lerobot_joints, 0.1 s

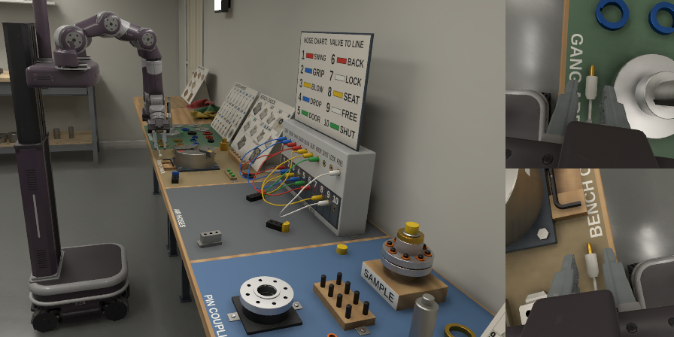R joints -17 66 31 80 113 -36 -5, 391 -215 49, -1 -57 -82, -100 2 0, 29. L joints -25 71 21 87 110 -36 -2, 395 167 49, 7 57 -82, 99 -12 0, 27. Torso joints 917. Base. Camera 207 -2014 550, 31 90 -31, 95 -31 4
{"right_j1.pos": -17.1, "right_j2.pos": 65.9, "right_j3.pos": 31.1, "right_j4.pos": 79.8, "right_j5.pos": 112.6, "right_j6.pos": -36.1, "right_j7.pos": -5.4, "right_grip.pos": 31, "left_j1.pos": -25.2, "left_j2.pos": 71.2, "left_j3.pos": 20.5, "left_j4.pos": 86.5, "left_j5.pos": 110.3, "left_j6.pos": -35.7, "left_j7.pos": -2.5, "left_grip.pos": 28, "t1.pos": 917.4, "forward.pos": 0.0, "left.pos": 0.0, "turn_left.pos": 0.0}

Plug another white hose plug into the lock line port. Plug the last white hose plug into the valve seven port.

{"right_j1.pos": -17.3, "right_j2.pos": 69.5, "right_j3.pos": 30.6, "right_j4.pos": 76.8, "right_j5.pos": 112.7, "right_j6.pos": -36.1, "right_j7.pos": -5.3, "right_grip.pos": 31, "left_j1.pos": -23.8, "left_j2.pos": 75.0, "left_j3.pos": 19.8, "left_j4.pos": 83.2, "left_j5.pos": 110.0, "left_j6.pos": -35.9, "left_j7.pos": -3.9, "left_grip.pos": 28, "t1.pos": 917.5, "forward.pos": 0.0, "left.pos": 0.1, "turn_left.pos": 0.0}
